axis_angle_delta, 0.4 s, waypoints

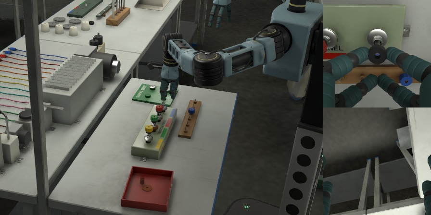R 426 -205 285, 0 0 -100, 0 100 0, 112, tips 19 -66 131, 19 66 131, -19 66 131, -19 -66 131. L 418 283 116, 0 0 -100, 27 -96 0, 15, tips 19 16 130, 19 -15 130, -19 -6 129, -19 7 129. Base. Camera -331 1830 981, 40 -79 -47, -88 -48 6

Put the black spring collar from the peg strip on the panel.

right position: 0.0 0.0 0.0
left position: 0.0 0.0 -0.3; rotation: 0.36 -0.93 0.01 0.2; gripper: 0.1; thumb: 0.0 -0.6 -0.2; index: 0.0 0.9 -0.3; middle: 0.0 0.3 -0.2; ring: 0.0 -0.3 -0.2
base: 0.0 0.0 0.0
